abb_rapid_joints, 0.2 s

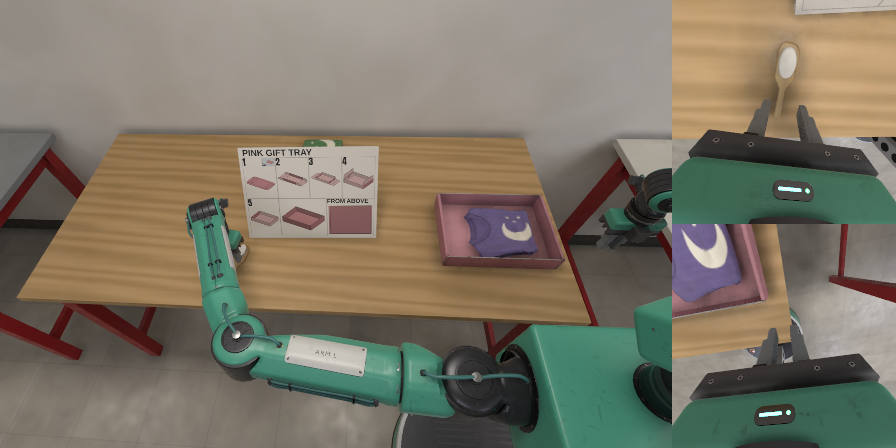R joints 98 51 -85 126 100 -96 75, 450 -199 987, 0 0 -100, -1 -100 0, 19. L joints 93 86 -98 62 93 -86 -35, 447 817 878, 0 -1 -100, -19 -98 1, 40. Torso joints 555. Base. Camera -64 441 1777, 58 6 -81, 5 -100 -4
T_ROB_R: MoveAbsJ [98.0,51.4,-85.3,125.6,100.4,-95.9,75.3], vmax, fine, tool0;
T_ROB_R: g_MoveTo 18.7;
T_ROB_L: MoveAbsJ [93.1,86.2,-98.0,62.0,93.0,-86.0,-35.4], vmax, fine, tool0;
T_ROB_L: g_MoveTo 39.8;
Set_torso [555.4];
Set_base [0.0,0.0,0.0];

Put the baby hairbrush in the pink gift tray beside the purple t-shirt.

T_ROB_L: MoveAbsJ [91.2,86.1,-98.6,61.6,94.2,-83.7,-35.8], vmax, fine, tool0;
Set_base [0.0,-0.2,0.0];
